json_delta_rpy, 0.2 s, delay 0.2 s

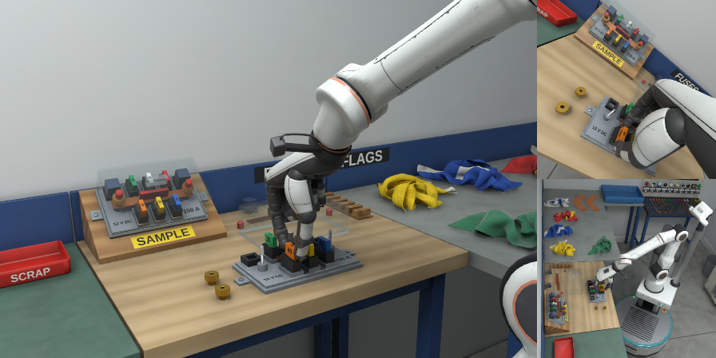R 383 -320 69, -1 0 -100, 58 -81 -1, 14, tips 21 42 176, 22 92 178, 10 63 89, -15 60 80, -31 60 72. Base. Camera 310 536 415, 12 -96 -26, -99 -12 -2

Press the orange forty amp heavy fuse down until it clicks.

{"arm": {"position": {"x": 17.3, "y": -22.5, "z": 22.7}, "rotation": {"roll": -0.6, "pitch": 0.6, "yaw": 0.7}, "grip": 0.30, "thumb": {"thumb_x": -0.1, "thumb_y": -11.1, "thumb_z": 0.0}, "index": {"index_x": 0.0, "index_y": 11.3, "index_z": 0.0}, "middle": {"middle_x": -1.0, "middle_y": 0.8, "middle_z": 6.8}, "ring": {"ring_x": -0.5, "ring_y": 0.2, "ring_z": 5.4}, "little": {"little_x": 0.7, "little_y": -1.5, "little_z": 4.5}}}
